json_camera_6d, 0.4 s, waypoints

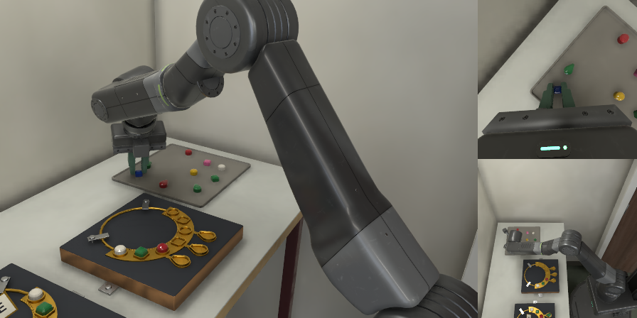R -230 20 1040, -16 70 70, 94 -10 32, 15. Base. Camera 1286, 5 -91 -42
{"arm": {"position": [-0.230, 0.020, 1.040], "rotation": [-0.290, -0.709, 0.643, 0.943, -0.096, 0.319], "gripper": 0.015}, "base": [0.000, 0.000, 0.000]}

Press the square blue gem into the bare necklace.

{"arm": {"position": [-0.218, -0.004, 1.004], "rotation": [-0.335, -0.704, 0.627, 0.925, -0.116, 0.363], "gripper": 0.000}, "base": [0.000, 0.000, 0.000]}
